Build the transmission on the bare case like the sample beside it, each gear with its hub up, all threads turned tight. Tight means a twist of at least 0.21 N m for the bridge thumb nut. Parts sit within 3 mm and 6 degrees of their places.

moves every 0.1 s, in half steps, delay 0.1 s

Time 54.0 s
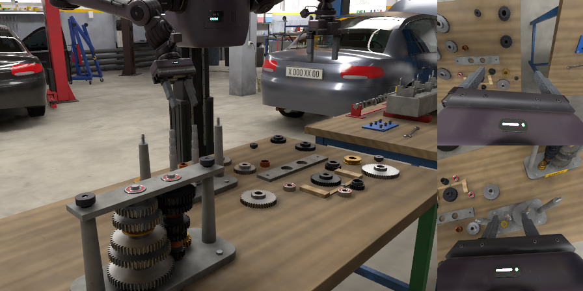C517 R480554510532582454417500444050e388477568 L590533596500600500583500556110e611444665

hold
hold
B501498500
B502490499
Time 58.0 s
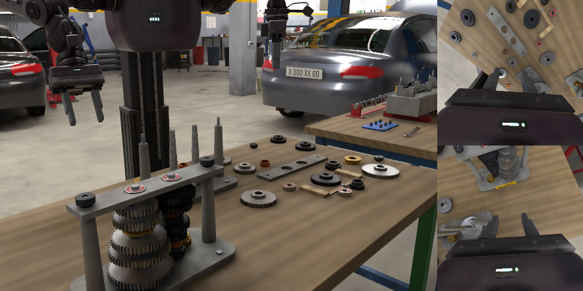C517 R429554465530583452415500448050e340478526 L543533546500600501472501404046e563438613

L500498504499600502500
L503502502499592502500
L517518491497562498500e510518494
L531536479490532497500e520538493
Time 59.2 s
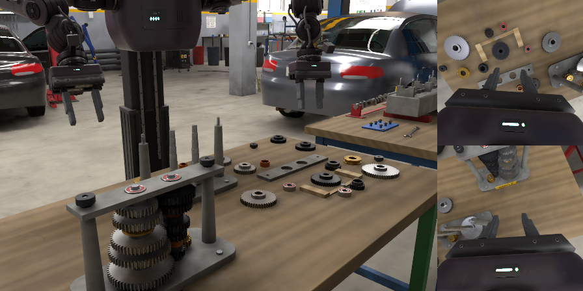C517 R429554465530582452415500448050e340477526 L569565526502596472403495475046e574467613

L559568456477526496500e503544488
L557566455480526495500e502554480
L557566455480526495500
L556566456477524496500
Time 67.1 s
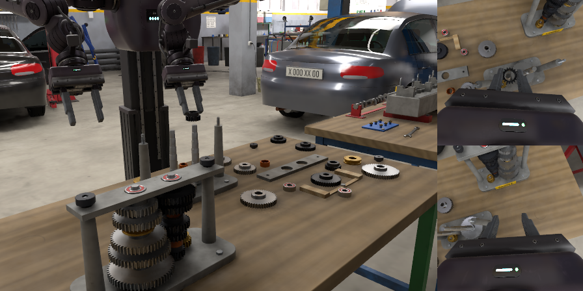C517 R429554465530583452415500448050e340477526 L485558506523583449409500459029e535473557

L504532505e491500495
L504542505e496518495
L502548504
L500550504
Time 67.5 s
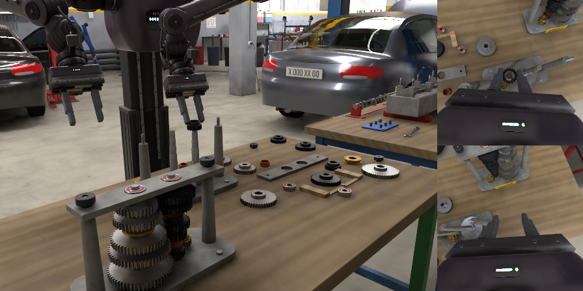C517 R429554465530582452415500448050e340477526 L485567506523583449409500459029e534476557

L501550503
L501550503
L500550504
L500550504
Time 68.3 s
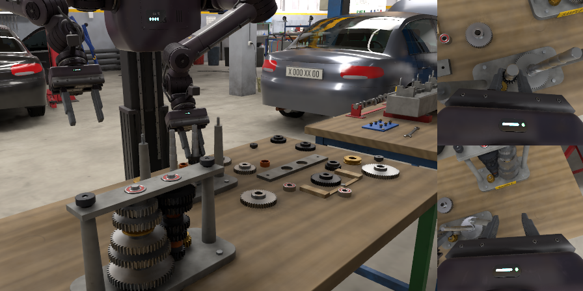C517 R429554465530583452415500448050e340477526 L485591506523583449409500459029e530489556

L500544504
L500536504
L501526503
L501522503
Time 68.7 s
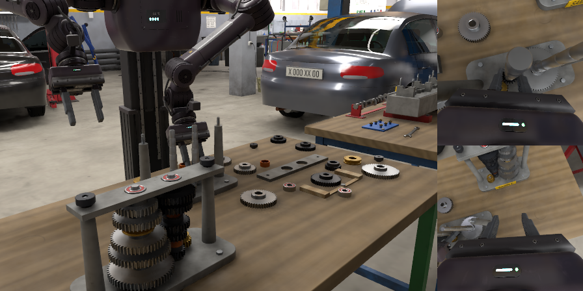C517 R429554465530583452415500448050e340477526 L485599506523583449409500459029e528493556

L501520503
L501510503
hold
hold
L500502504500500500517
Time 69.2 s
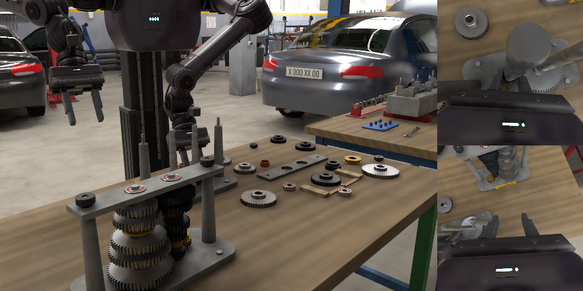C517 R429554465530582452415500448050e340477526 L485602506523582448409500459029e527496556

hold
hold
hold
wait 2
L496492511
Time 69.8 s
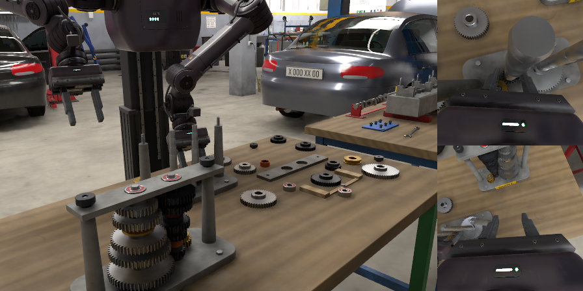C517 R429554465530583452415500448050e340477526 L485602506523582448409500459046e527496556

L488478532
L481460547
L475444557
L482422543
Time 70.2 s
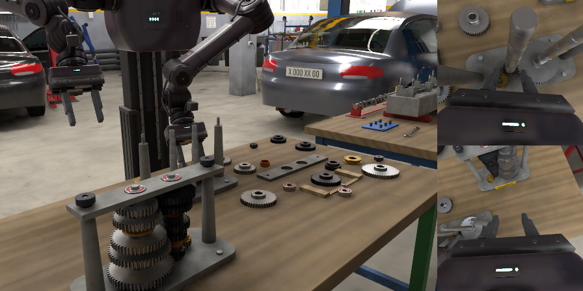C517 R429554465530583452415500448050e340477526 L482596514523583448409500459046e529495557

L492406521e502456492
L500398507e492414482
L502394501e481384482
L514398508e489374496
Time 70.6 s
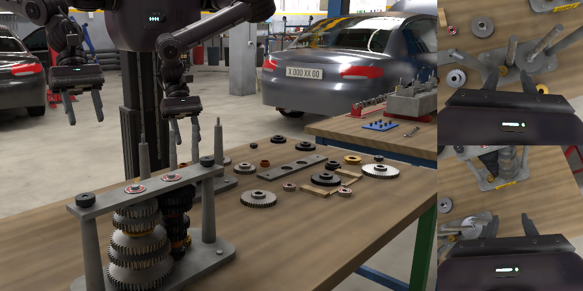C517 R429554465530582452415500448050e340477526 L480578518523583448409500460046e529485555

L532408524e505376515
L556438538e537410531
L577480550500502500500e562460541
L585516553
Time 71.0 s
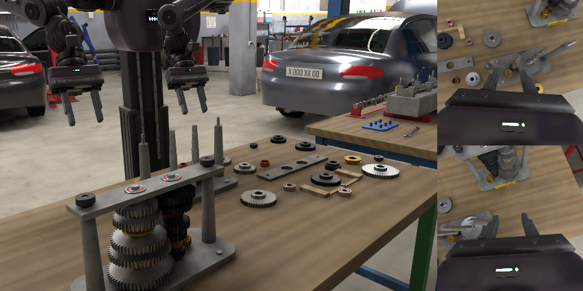C517 R429554465530582452415500448050e340477526 L487560522523582448409500460046e532460558

L583536552500502500500
L577546550
L574550548500502500500e581528564
L571556549e595548594
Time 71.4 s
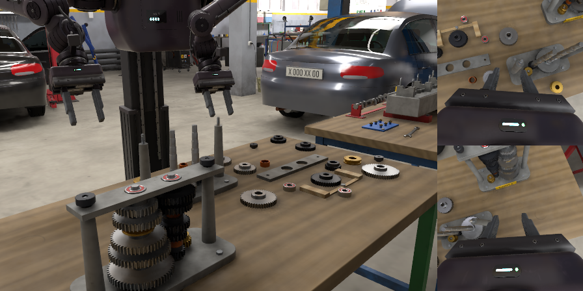C517 R430554465530583452415500448050e340478526 L505566533522582448408500461046e548461568

L573560550500502500500e598556616
L569560548e578544616
L561556538500504500500e553530603
L552556533e545548613
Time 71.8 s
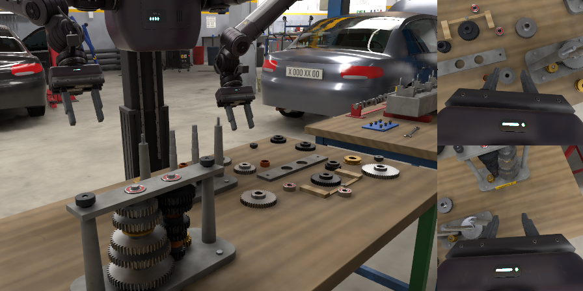C517 R430554465530583452415500447050e340478526 L523582545521583448408500462046e570473597

L554562534e535566625
L556566535e517564605
L546554528e504542563
L529538517498504499500e501524531
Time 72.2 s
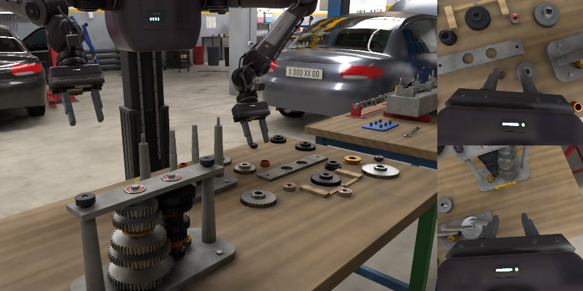C517 R429554465530582452415500448050e340477526 L535595552521583448407500463046e575486618

L512518507
L502504501
hold
hold
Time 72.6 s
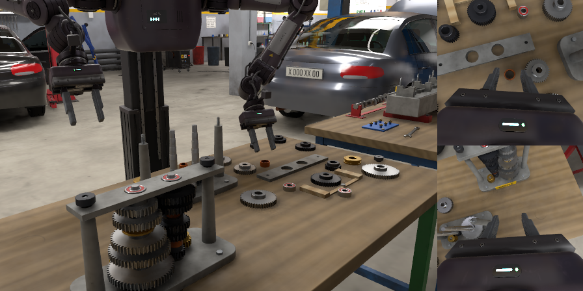C517 R429554465530583452415500448050e340478526 L538599553521583448407501464046e575487620

L499514497e498514499
L501530494e495530497
L502538497e493536496
L501538498e492536498
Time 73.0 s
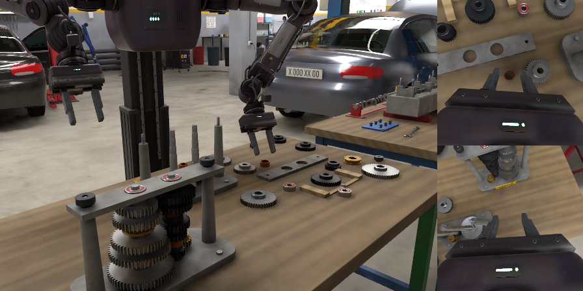C517 R429554465530582452415500448050e340477526 L538603553521583448407501464046e574491620

L500532500e493530500
L499522502e494522499
L498510503
L499502502
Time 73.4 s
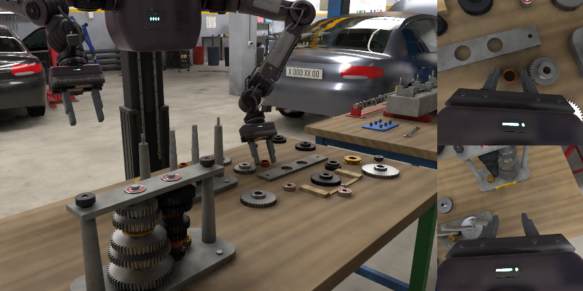C517 R429554465530583452415500448050e340477526 L538610552521583448407501464046e573497619

hold
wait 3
L501498503
L503500502
hold
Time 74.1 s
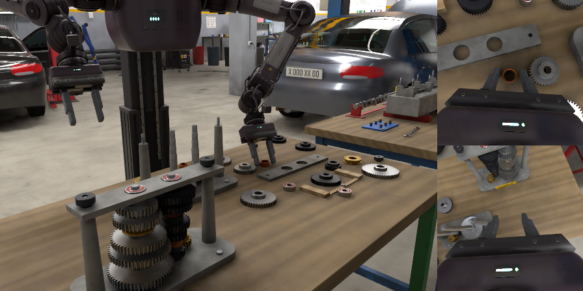C517 R429554465530583452415500448050e340477526 L538610552521583448407501464046e573497619

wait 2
L499498502500500500460
L499498502500500500460
L499498502500500500460
hold
L501500503499500502460
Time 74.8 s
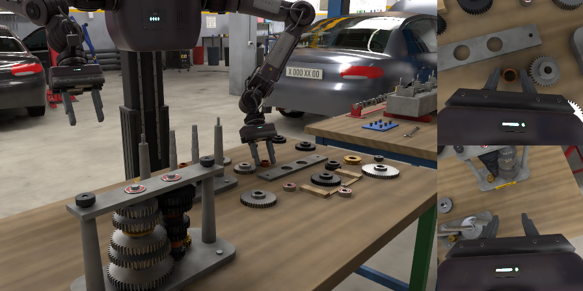C517 R429554465530583452415500448050e340477526 L538610552521583448407501464037e573497619

L501500503499500502469
hold
hold
L499486502
L498462499e504488525
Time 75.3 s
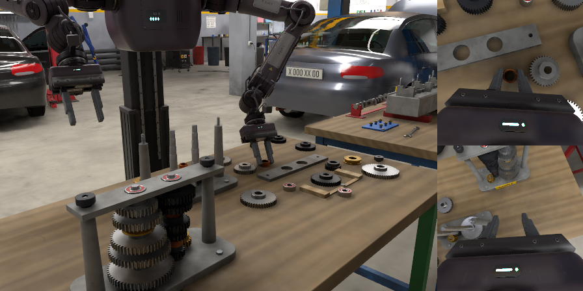C517 R429554465530583452415500448050e340477526 L538610552520583448407500464030e573497620

L494436490
L489420479
L483412469500498500500
L479410464
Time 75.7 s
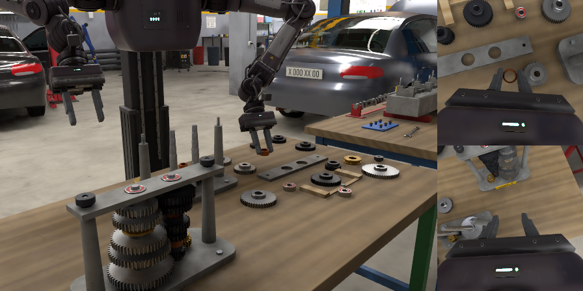C517 R429554465530582452415500448050e340477526 L537595549520583448407500464030e574491627

L477412461
L477412461
L469416458e499480432
L462424454501498498500
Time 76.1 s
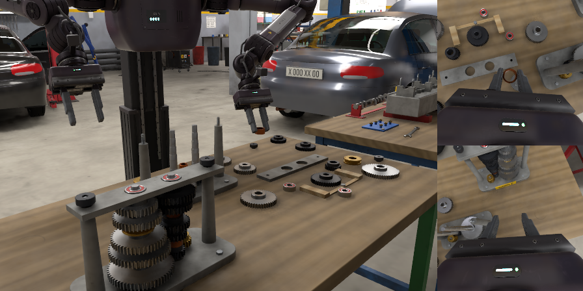C517 R429554465530583452415500448050e340477526 L532578540520583447407499464030e575488623

L451434450
L438446447501498498500
L428460446500496500500e453478360
L420474446e435452359
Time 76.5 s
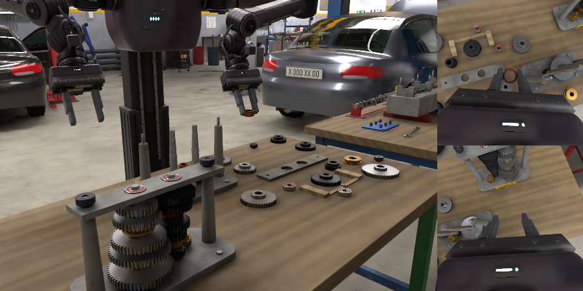C517 R429554465530583452415500448050e340477526 L521563529521583448407500463030e571485600

L417484448e419438370
L416494450500498500500e406442384
L416502453500496500500e397442404
L416504453e392450420
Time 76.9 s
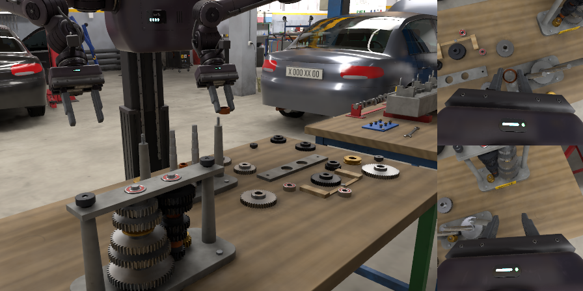C517 R429554465530582452415500448050e340477526 L501559515523583448408500461030e547470566

L427504462e408470443
L445504472500500500500e433482465
L468502483e456486481
L489498496
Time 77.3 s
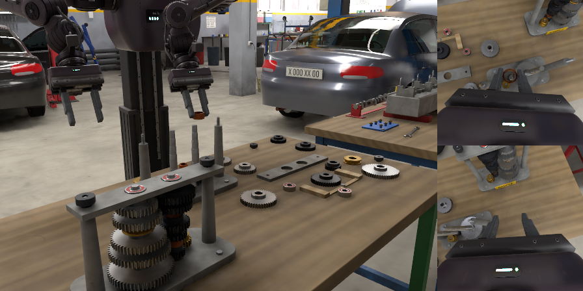C517 R429554465530583452415500448050e340477526 L486561506523583449409501460030e531464557

hold
hold
hold
L499516502
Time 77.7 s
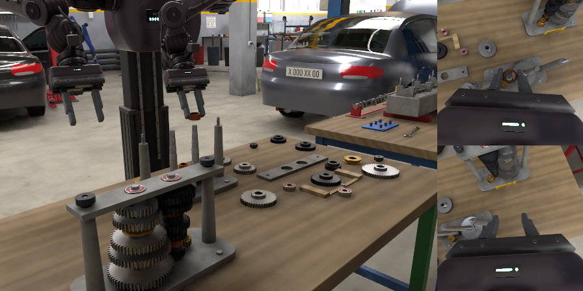C517 R429554465530582452415500448050e340477526 L486561506523583449409500460030e531464557

L499534502
L499546502
L501550503
L501550505
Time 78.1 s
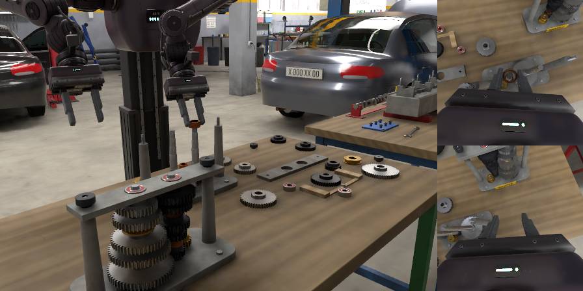C517 R429554465530583452415500448050e340477526 L486569506523583449409501460030e529470555

L502550504
L501550503
L501550503
L500550504
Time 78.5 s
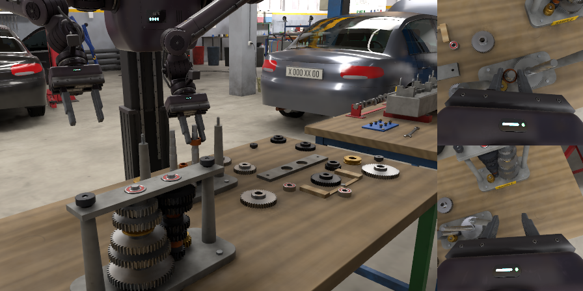C517 R429554465530583452415500448050e340477526 L486579506523583449409501460030e528476554

L498550503e501550503
L501548503e501550505
L502544504e503544507
L501534503e505538508
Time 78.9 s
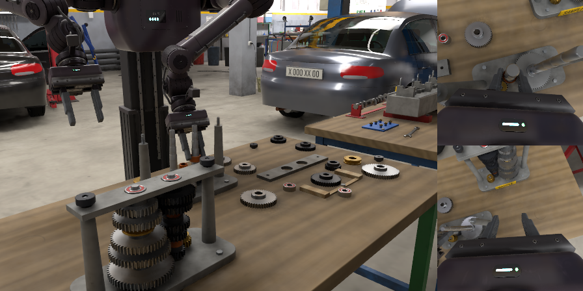C517 R429554465530583452415500448050e340477526 L486592506523583449409501460030e527488555

L501526503e503530507
L501522503
L501520503
hold
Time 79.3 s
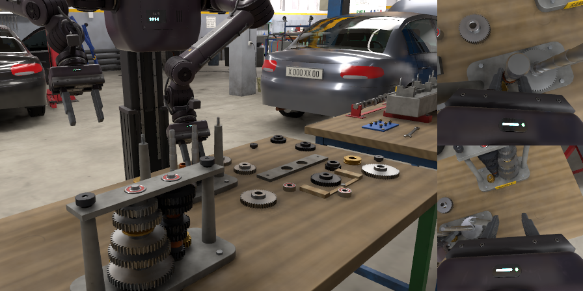C517 R429554465530583452415500448050e340478526 L486598506523583449409501460030e527493556

L501502503
hold
hold
L501498503500498500516
hold
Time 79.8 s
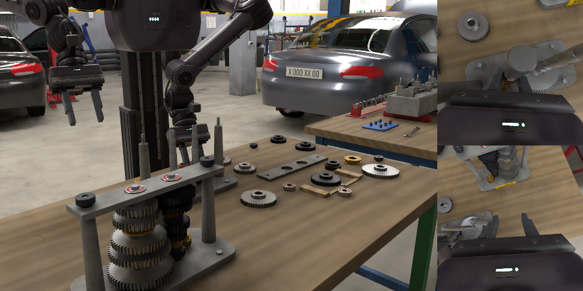C517 R429554465530582452415500448050e340478526 L486599506523583449408500460030e527493556

hold
hold
hold
hold
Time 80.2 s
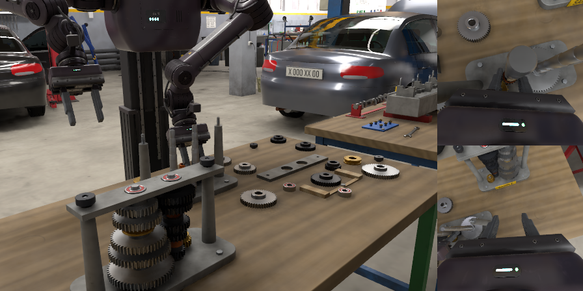C517 R429554465530583452415500448050e340478526 L486599506524583449409501459045e527493556

hold
hold
L500486504
L497464510
L501442505
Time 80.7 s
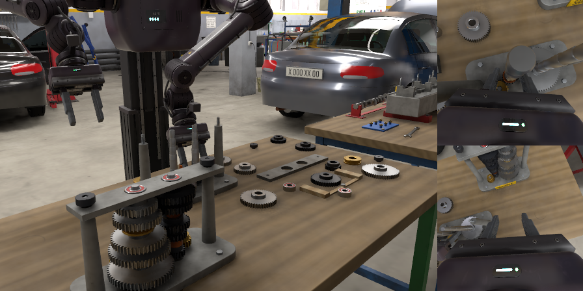C517 R429554465530583452415500448050e340478526 L485597506523583449409500459046e528491556

L509424493
L517420475
L529426455
L536432443
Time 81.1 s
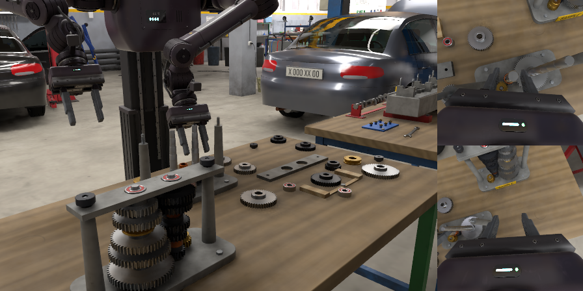C517 R429554465530582452415500448050e340478526 L487583504523583449409500459046e532484556

L539436437e515456506
L540438436e509456505
L540438436
L539440437
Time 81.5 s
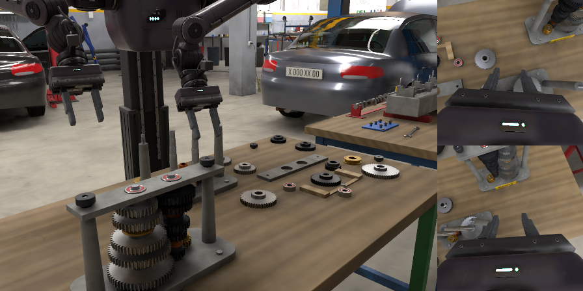C517 R429554465530583452415500448050e340477526 L497567488524583449409501459046e536472558

L539442437
L534450446
L526462460
L515478479
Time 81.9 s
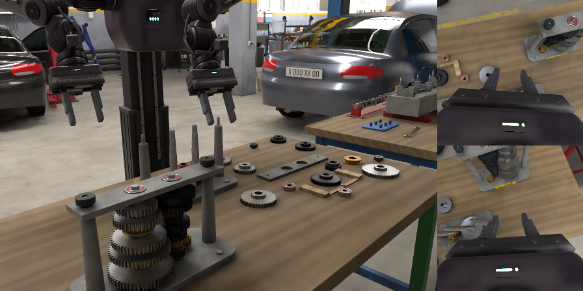C517 R429554465530583452415500448050e340477526 L504556476524583449409501459046e537469559

L506488494
hold
hold
hold
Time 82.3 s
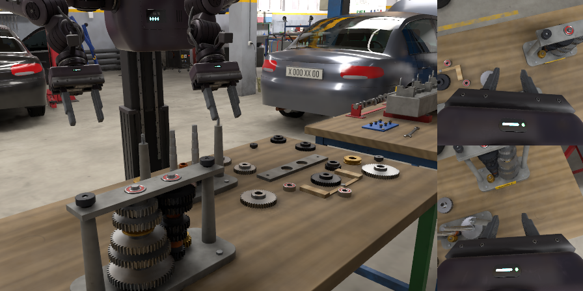C517 R429554465530582452415500448050e340477526 L506554472524583449409501459046e536467559

hold
hold
L502500504
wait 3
R501494503 L501492503
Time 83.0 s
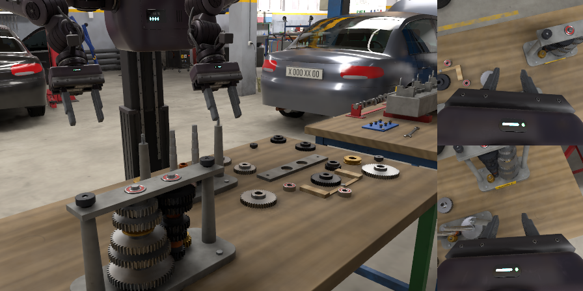C517 R429554465530583452415500448050e340477526 L506554472524583449409501459046e536468559

R501480503e502484497 L501480503e498482499
R501464503e503464495 L501464503e497464498
R501456503e503456495 L500458504e497458498
R500462504e503462495 L501464505e497466498
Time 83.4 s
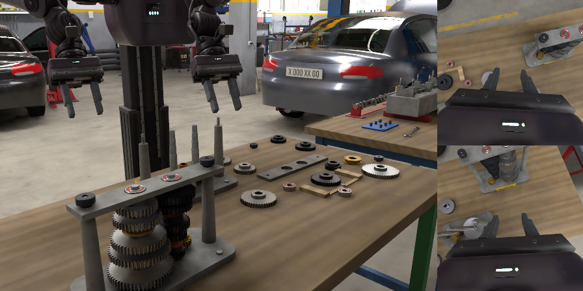C517 R429548465530583452415500448050e340473526 L506548472524583449409500459046e536463559

R501474503e503476495 L501474503e496478500
hold
L501498503
hold
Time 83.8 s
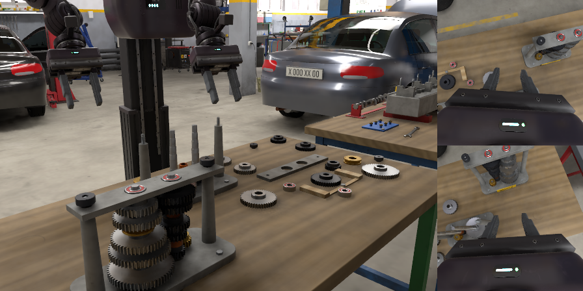C517 R429544465530583452415500448050e340468526 L506544472524583449409501459046e536458559

R501496503
hold
R500496504 B502498500
B510492500
B521482501
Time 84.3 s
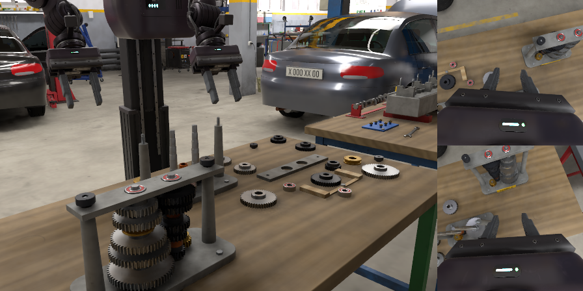C517 R429544465530582452415500448050e340468526 L506544472524583449409501459046e536458559

B530475502
B532473502
B527477501
B516486500
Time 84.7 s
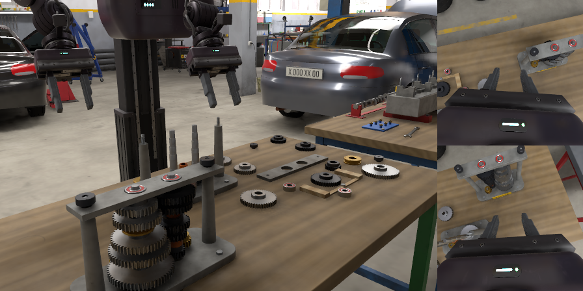C517 R427545446530583452415500447050e338468507 L504545454524583449409501458046e533458540

hold
hold
hold
hold
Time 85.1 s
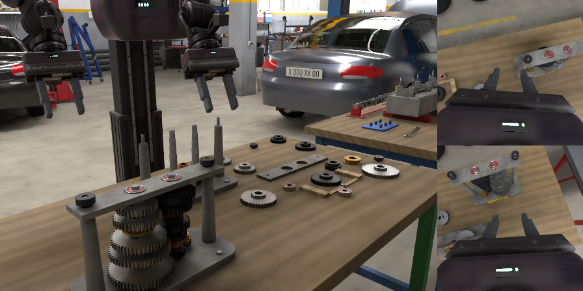C517 R427544445530582452415500447050e337468506 L503544452524583449409501458046e535457539

hold
hold
hold
hold
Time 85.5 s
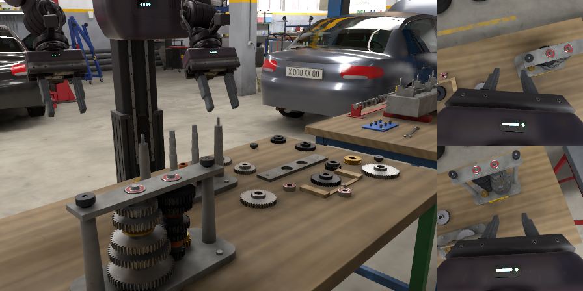C517 R427545444530583452415500447050e337468506 L504545452524583449409501458046e533458539

hold
hold
L520510521500498500524
L539522540498496499500
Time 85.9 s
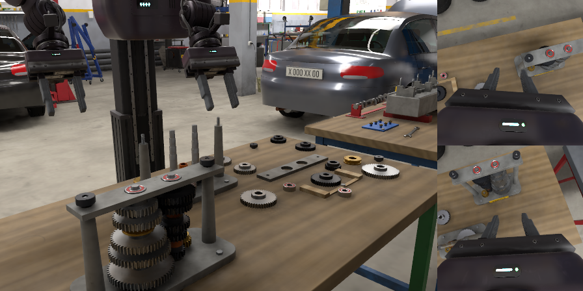C517 R427544445530582452415500447050e337468506 L504544453524583449409500458046e534457539

L558530558498496499500
R502498504 L569532572498496499500
L575534577497494498500
L573534576497494498500e556506554
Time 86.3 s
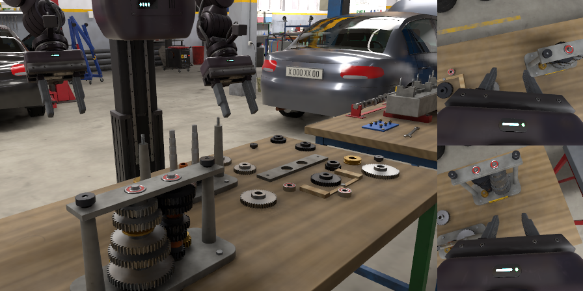C517 R427544445530583452415500447050e337468506 L518551466527582449411501455070e549459550

L571536575498494499500e550502556
L572536574498494499500e548504559
L574536575497494498500e549510567
L573536576497494498500e552530585
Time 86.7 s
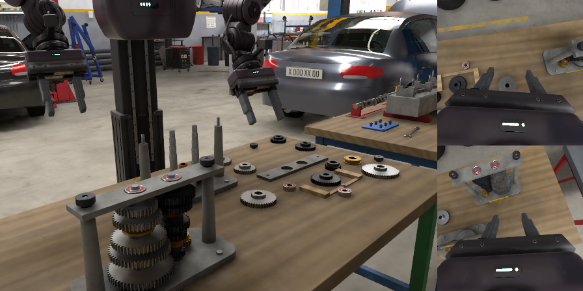C517 R427544445530583452415500447050e337468506 L534560483530580448413501451070e560460564

L573536576498494499500e550542595
L575538577498494499500e542546605
L574536575496494500500e536546615
L572536574497494498500e525540610
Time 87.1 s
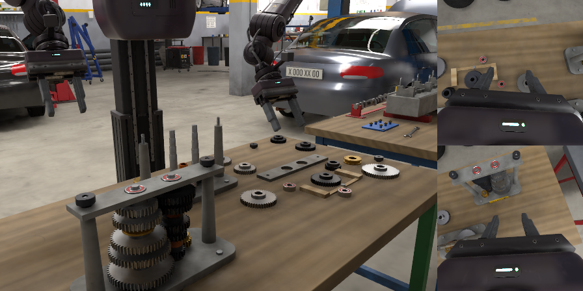C517 R427544445530583452415500447050e337468506 L548567497533579448415501447070e569467581

L574536575497494498500e509536606
L571536575497496498500e504530607
L571534575497496498500e496518588
L572536574497494498500e492512572
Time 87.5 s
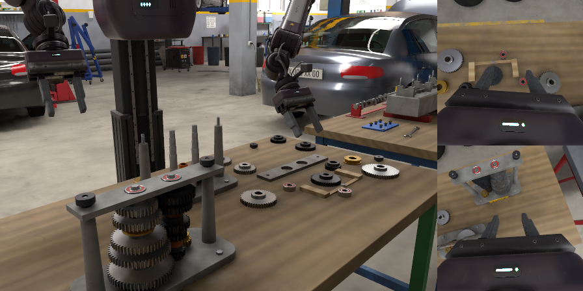C517 R427544445530583452415500447050e337468506 L565575514536578448418501443070e572476606

L572536574497494498500e490508564
L572536574497494498500
L572536574497494498500
L572536574498494499500
